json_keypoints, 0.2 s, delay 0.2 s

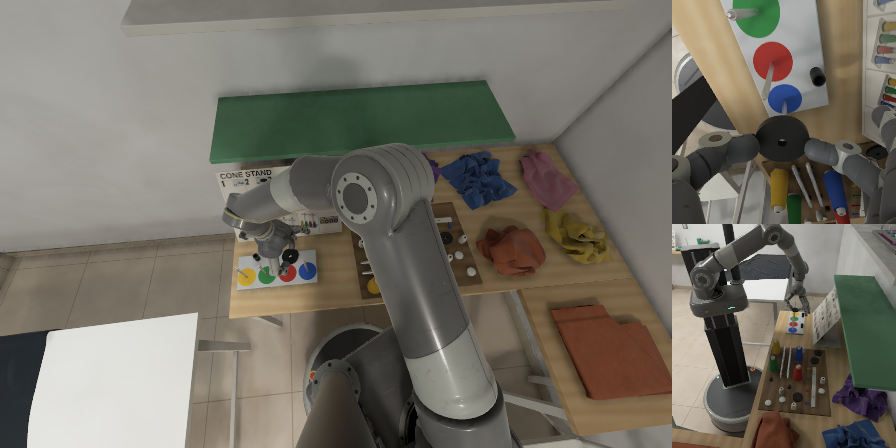R -13 524 173, 17 -17 -97, 69 72 0, 41, tips 0 -35 158, 30 95 176, 0 30 160, -30 95 176. Base. Head 59 64. Camera -28 210 977, 23 37 -90, 86 -52 0
{"arm": {"points": [-34.2, 544.5, 289.8, -34.7, 502.2, 173.5, 7.7, 546.3, 173.3], "thumb": [0.0, -35.0, 158.2], "index": [30.3, 95.1, 176.1], "middle": [0.0, 29.6, 159.9], "ring": [-30.3, 95.0, 176.1]}, "base": [0.0, 0.0, 0.000], "head": [1.028, 1.118]}

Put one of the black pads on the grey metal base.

{"arm": {"points": [-141.0, 574.5, 289.9, -126.4, 544.4, 172.3, -109.8, 587.8, 172.5], "thumb": [0.0, -23.1, 153.2], "index": [30.3, 94.9, 176.2], "middle": [0.0, 11.7, 152.4], "ring": [-30.3, 94.9, 176.2]}, "head": [1.025, 1.118]}
